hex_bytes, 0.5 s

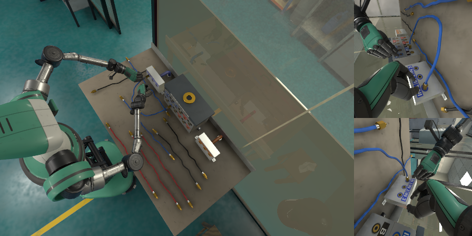R -72 1204 660, 66 59 47, -58 0 81, 7, tips 15 31 124, 15 62 125, 6 43 74, -10 41 66, -21 39 60. L -143 1239 790, 65 58 49, -60 0 80, 7, tips 15 -31 124, 15 -62 125, 6 -43 72, -10 -40 65, -22 -40 57. Base. Camera 1354, 8 93 36, 100 -9 0

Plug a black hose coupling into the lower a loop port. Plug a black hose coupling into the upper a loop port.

827426618AC3807A0AEE38008008008008008008008008008008008008008008007A667C47D52880D5EFEE780080080080080080080280181580180381480880E822800800800
